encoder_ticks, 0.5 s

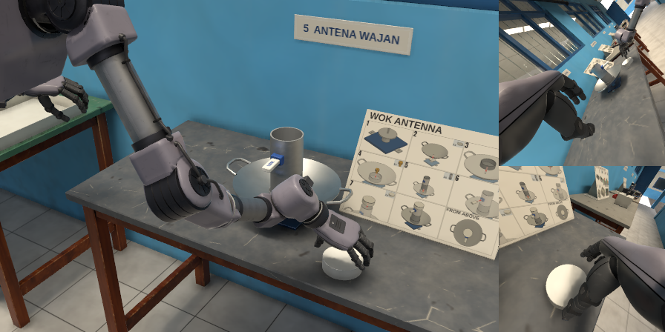R joints -16 32 73 -12 -39 110, 350 -607 855, 34 6 -94, 16 -99 0, 96, tips 15 -12 123, 26 105 125, 5 106 126, -16 106 122, -39 99 105. L joints -24 32 134 76 -51 -62, 356 172 1069, 39 -38 -84, -27 82 -50, 49, tips 15 -15 124, 23 -79 125, 5 -79 125, -14 -79 122, -35 -80 109. Torso joints 634. Base. Camera -650 -859 1642, 78 39 -49, 43 -90 -2
1870,2416,2875,1917,1599,3298,96,15,-12,123,26,105,125,5,106,126,-16,106,122,-39,99,105,1778,2411,3571,2914,1465,1343,49,15,-15,124,23,-79,125,5,-79,125,-14,-79,122,-35,-80,109,634,0,0,2048

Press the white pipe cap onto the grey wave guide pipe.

1948,2368,2736,1853,1671,3301,96,15,-13,123,26,105,125,5,106,126,-16,106,122,-40,101,103,1778,2409,3571,2914,1464,1343,50,15,-14,124,23,-79,125,5,-79,125,-14,-80,122,-35,-80,109,634,0,0,2048
